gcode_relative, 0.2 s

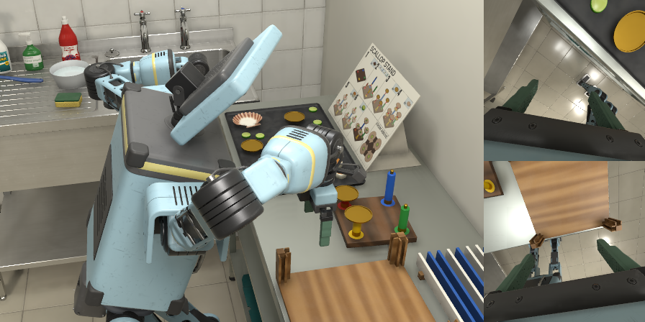R 333 -275 1190, 0 0 -100, 0 -100 0, 110. L 180 545 1003, 1 0 -100, 43 -90 1, 89. Base. Camera -22 -1336 2092, 15 82 -55, 98 -19 -1

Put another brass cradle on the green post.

M100 (base) 5.8 0.2 -1.3
